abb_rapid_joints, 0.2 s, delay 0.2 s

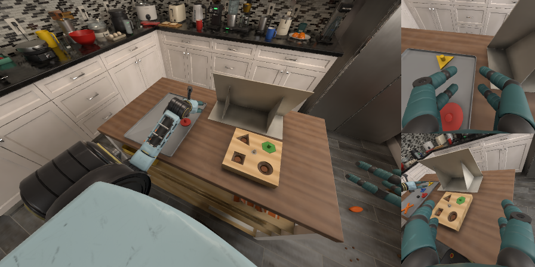R joints -15 60 26 133 -91 55 -87, 464 -239 1113, 64 60 -47, 53 -80 -29, 112, tips 19 -66 131, 19 66 131, -19 66 131, -19 -66 131. L joints 3 22 8 112 7 -63 110, 571 403 962, 79 25 -56, 30 -95 1, 37, tips 19 27 131, 19 -27 131, -19 -27 131, -19 27 131. Torso joints 738. Base. Head 35 51. Camera 114 43 1432, 51 36 -78, 57 -82 0
T_ROB_R: MoveAbsJ [-15.3,59.7,25.8,133.0,-91.4,55.1,-87.3], vmax, fine, tool0;
T_ROB_R: g_MoveTo 111.7;
T_ROB_R: Set_thumb [18.6,-65.8,131.2];
T_ROB_R: Set_index [18.6,65.7,131.2];
T_ROB_R: Set_middle [-18.6,65.7,131.2];
T_ROB_R: Set_ring [-18.6,-65.7,131.2];
T_ROB_L: MoveAbsJ [2.9,22.3,8.0,111.8,6.6,-62.8,109.6], vmax, fine, tool0;
T_ROB_L: g_MoveTo 37.2;
T_ROB_L: Set_thumb [18.6,26.6,131.0];
T_ROB_L: Set_index [18.6,-26.8,131.1];
T_ROB_L: Set_middle [-18.6,-26.7,131.1];
T_ROB_L: Set_ring [-18.6,26.6,131.3];
Set_torso [738.0];
Set_base [0.0,0.0,0.0];
Set_head [35.1,51.0];

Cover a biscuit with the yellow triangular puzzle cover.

T_ROB_R: MoveAbsJ [-15.3,59.7,25.9,133.0,-91.3,55.1,-87.4], vmax, fine, tool0;
T_ROB_L: MoveAbsJ [22.1,21.3,8.2,84.1,-3.8,-57.2,114.4], vmax, fine, tool0;
T_ROB_L: g_MoveTo 36.9;
T_ROB_L: Set_thumb [18.6,26.5,131.0];
T_ROB_L: Set_index [18.6,-26.5,131.1];
T_ROB_L: Set_middle [-18.6,-26.8,131.0];
T_ROB_L: Set_ring [-18.6,26.4,131.3];
